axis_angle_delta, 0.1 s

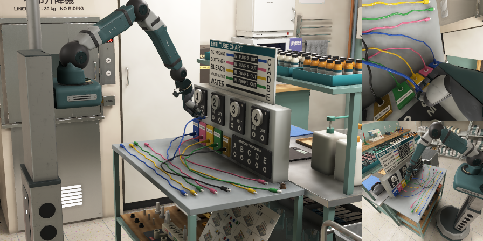R 664 116 184, 56 -48 -68, 5 83 -55, 2, tips 14 36 123, 16 60 125, 6 45 62. Camera -388 -2023 707, 40 89 -22, 91 -41 0

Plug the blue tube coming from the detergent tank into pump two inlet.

position: 1.7 0.3 -0.5; rotation: -0.24 -0.94 -0.23 0.3; gripper: 0.1; thumb: 0.4 2.5 -1.0; index: 0.4 -2.6 -1.2; middle: 0.0 -0.1 0.1
